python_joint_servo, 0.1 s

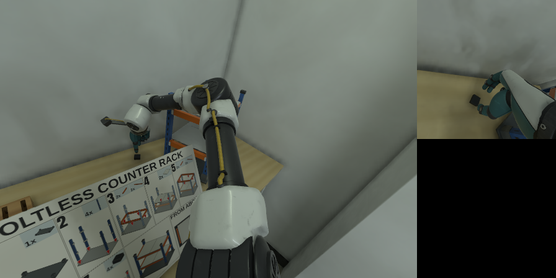R joints -23 113 71 -93 41 -117, 487 -638 69, 0 0 -100, 50 -86 0, 37, tips 15 21 125, 24 73 126, 6 73 125, -10 40 66, -21 39 59. Torso joints 185. Base. Head -76 29. Camera 113 -94 555, 10 -84 -53, -95 -24 19
arm.servo_j([-0.404, 1.980, 1.231, -1.626, 0.711, -2.039])
arm.gripper.move(0.037)
arm.move_thumb(0.015, 0.021, 0.125)
arm.move_index(0.024, 0.073, 0.126)
arm.move_middle(0.006, 0.073, 0.125)
arm.move_ring(-0.010, 0.040, 0.066)
arm.move_little(-0.021, 0.039, 0.059)
torso.move(0.185)
base.move(0.000, 0.000, 0.000)
head.move(-1.334, 0.513)

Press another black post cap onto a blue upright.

arm.servo_j([-0.404, 1.980, 1.231, -1.625, 0.711, -2.040])
arm.gripper.move(0.036)
arm.move_middle(0.006, 0.072, 0.125)
arm.move_ring(-0.009, 0.040, 0.065)
